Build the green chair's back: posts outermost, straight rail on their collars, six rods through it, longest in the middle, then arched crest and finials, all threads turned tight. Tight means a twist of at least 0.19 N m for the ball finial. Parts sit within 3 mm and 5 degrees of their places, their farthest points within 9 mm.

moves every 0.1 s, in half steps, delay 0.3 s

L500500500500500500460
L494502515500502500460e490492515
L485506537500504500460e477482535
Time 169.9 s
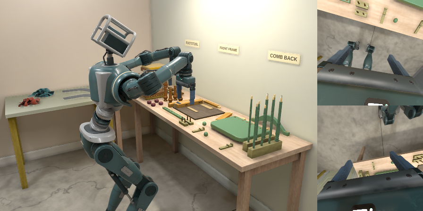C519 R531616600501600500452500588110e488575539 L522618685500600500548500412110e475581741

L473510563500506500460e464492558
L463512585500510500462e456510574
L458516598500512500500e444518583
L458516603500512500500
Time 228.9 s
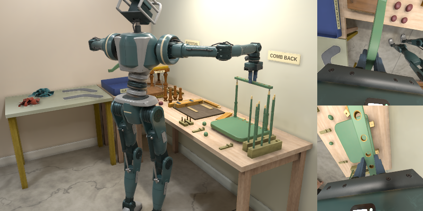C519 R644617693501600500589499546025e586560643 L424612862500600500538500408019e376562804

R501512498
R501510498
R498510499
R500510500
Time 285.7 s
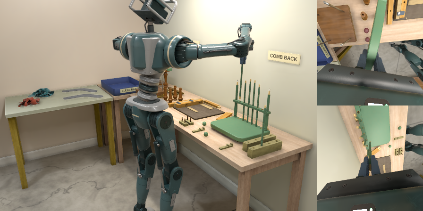C519 R630588708500600499411500454008e607554637 L483612842500600500515500401019e423561798

hold
hold
R500500500
R500502500
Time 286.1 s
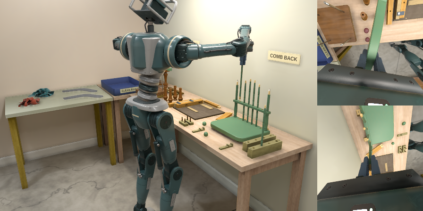C519 R633592714500600500411500453008e607555645 L483612842500600500515500401019e423561798

R500512500
R500524500498500499500
R501530498
R500536500
R500556500
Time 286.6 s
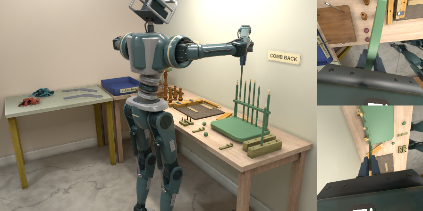C519 R632593715500600500412500453008e607556645 L483612842500600500515500401019e423561798

R500574500
R498590499
R498594499
R498586499
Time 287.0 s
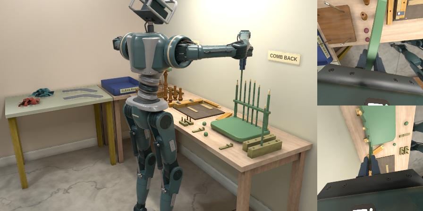C519 R633601715501600499412500453008e607559645 L483612842500600500515500401019e423561798

R500572500500500500500
R499550502
R500532500
R500526500
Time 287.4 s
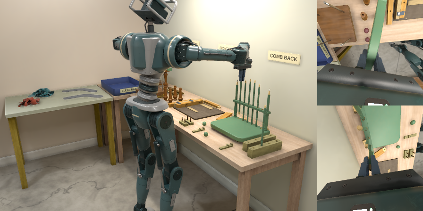C519 R632622714501600499412500453008e606569643 L483612842500600500515500401019e423561798

R501526498
R501532498
R501534498
R500526500
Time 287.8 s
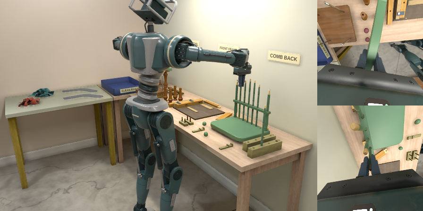C519 R632628715501600499412500453008e606570644 L483612842500600500515500401019e423561798

hold
hold
R501516498
hold
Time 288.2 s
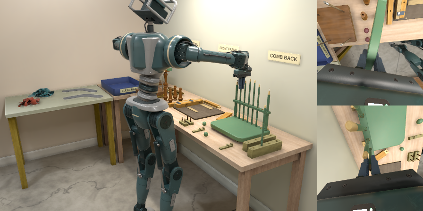C519 R632631715501600499412500453008e606572644 L483612842500600500515500401019e423561798

R498508499
R498500499500500500510
R498500499500500500507
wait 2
R500494500500500500513
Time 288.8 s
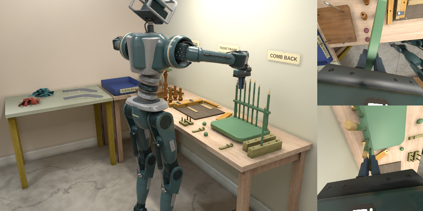C519 R632632715501600499412501453011e606572644 L483612842500600500515500401019e423561798

R500476500
R500452500
R500426500
R501410498
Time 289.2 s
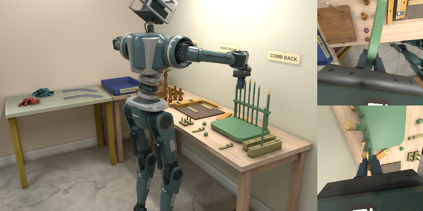C519 R632631714501600499412501453016e606572644 L483612842500600500515500401019e423561798

R501406485
R502418462
R503448431
R503482406
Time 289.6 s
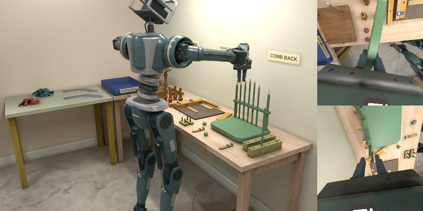C519 R632614714501600499412501453028e607564642 L483612842500600500515500401019e423561798

R504500395
R505502394501500503500
R502502394
R502502394
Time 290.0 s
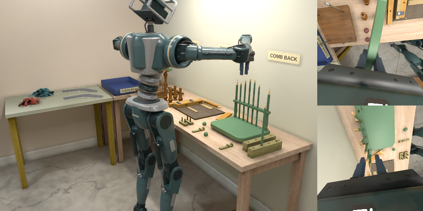C519 R633605701502600499411501453028e606562631 L483612842500600500515500401019e423561798

R502502394
R504502395500500500500
R504502395
R502502394
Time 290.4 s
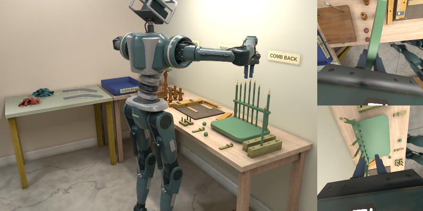C519 R633606678500600500412500453028e601561611 L483612842500600500515500401019e423561798

R502502394
R502502394
R505502394e449492443
R505502394e448496449
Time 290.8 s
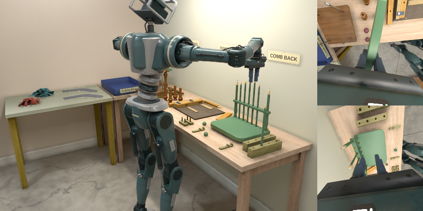C519 R634606653500600500412500453028e588559590 L483612842500600500515500401019e423561798

R504502395e448498454
R503502397
R502502399
R502502403500500500500
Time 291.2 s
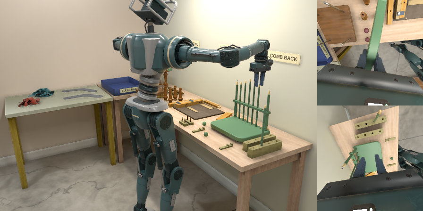C519 R635607633500600500412500453028e579558582 L483612842500600500515500401019e423562798

R502502424
R501500448
R502500476
R502500492
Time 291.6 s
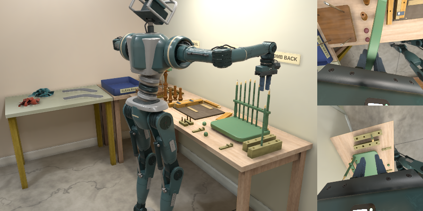C519 R635607609500600500412500453028e568556574 L483612842500600500515500401019e423561798

hold
hold
R498522499
R498546499
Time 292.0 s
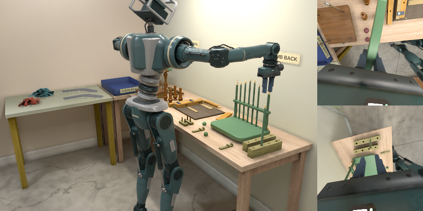C519 R636608605500600500412500453028e567555573 L483612842500600500515500401019e423561798

R498572499
R498586499502502501500e502504501
R498586499e505506503
R500574500e511504506
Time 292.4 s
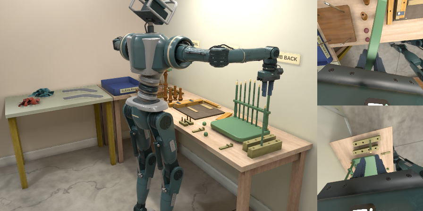C519 R635614604500600500412500453028e566555573 L483612842500600500515500401019e423561798

R500560500e512504507
R500546500498500499500
R500526500
hold
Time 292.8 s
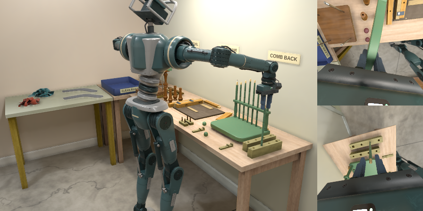C519 R635631604499600501411499454028e568556574 L483612842500600500515500401019e423562798

hold
R500498500500500500472
hold
hold
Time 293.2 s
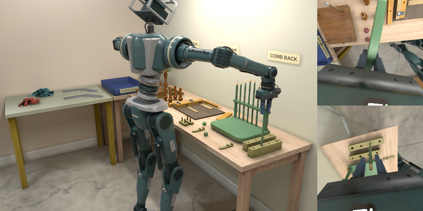C519 R635636604499600500411499454028e570557575 L483612842500600500515500401019e423562798

hold
hold
hold
hold
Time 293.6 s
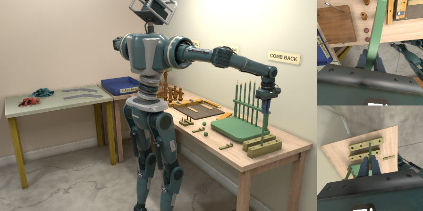C519 R635636604499600500411499454009e570557575 L483612842500600500515500401019e423562798

hold
R500478500
R500452500
R500426500
R501410503
R505406521502500501500
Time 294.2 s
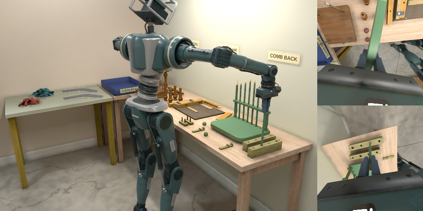C519 R635633605499600500411499454008e569556575 L483612842500600500515500401019e423562798

R509412541e518508509
R517432566e538512523
R522450585e553510536
R527462594
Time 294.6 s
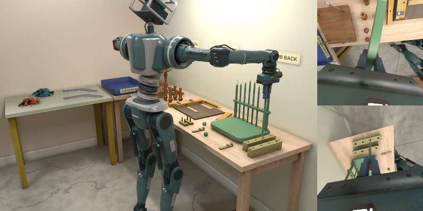C519 R636614607500600500411500454008e567555574 L483612842500600500515500401019e423562798

R526464596
R526466596
R526466596
R526466596500498500500
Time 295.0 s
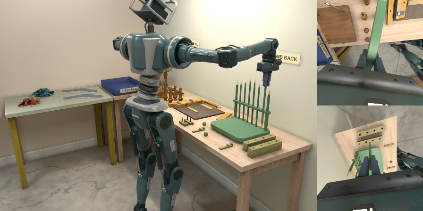C519 R641603625499600500411500454008e578557580 L483612842500600500515500401019e423561798

R525464597
R525464597
R527466594
R531472590
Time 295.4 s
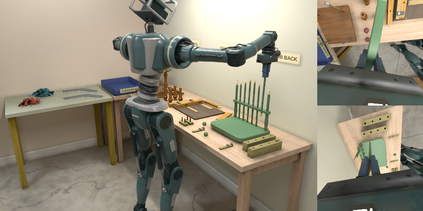C519 R646595645500600500411500454008e591558593 L483612842500600500515500401019e423561798

R536482581500500500500e532484583 Le500502500
R530504555
R518524526
R508524507
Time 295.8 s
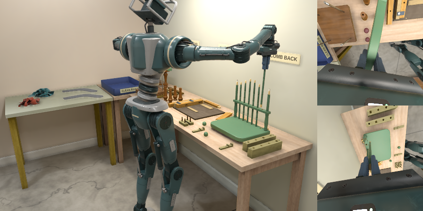C519 R652588665500600500411500454008e601558612 L483612842500600500515500401019e423561798

hold
hold
hold
R499512497
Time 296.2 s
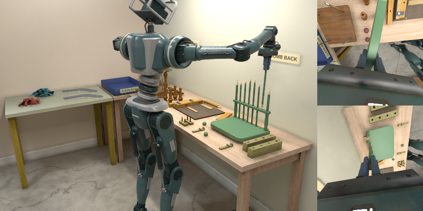C519 R656592671500600500411500454008e604557620 L483612842500600500515500401019e423562798

R497524496499500497500
R497532496
R498536499
R499554502
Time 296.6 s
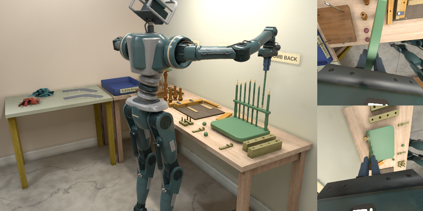C519 R656593670500600500411500454008e604557619 L483612842500600500515500401019e423562798

R499574502
R500590500
R500594500500502500500
R500586500
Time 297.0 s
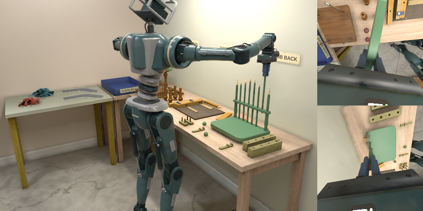C519 R655603670501600499411501454008e603560617 L483612842500600500515500401019e423562798

R500570500
R500550500
R500534500
R500526500
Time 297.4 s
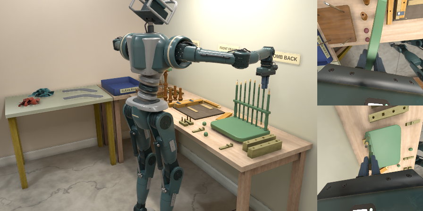C519 R655622671501600499411500454008e603566616 L483612842500600500515500401019e423562798

R500526500
R501530498500500500500
R501532498
R501524498
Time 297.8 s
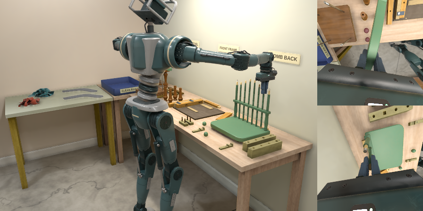C519 R655629671501600499411501454008e602569617 L483612842501600500515500401019e423562798

hold
hold
hold
R500508500
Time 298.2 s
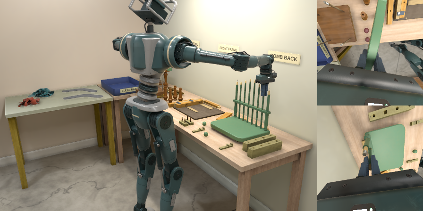C519 R655632671501600499411501454008e602570617 L483612842501600500515500401019e423562798

R500500500500500500510
R500500500500500500507
hold
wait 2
R500498500
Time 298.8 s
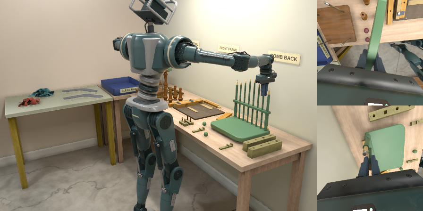C519 R655632671501600499411500454008e602570617 L483612842500600500515500401019e423562798

R500494500500500500513
R500476500
R500454500
R499426502500498500500
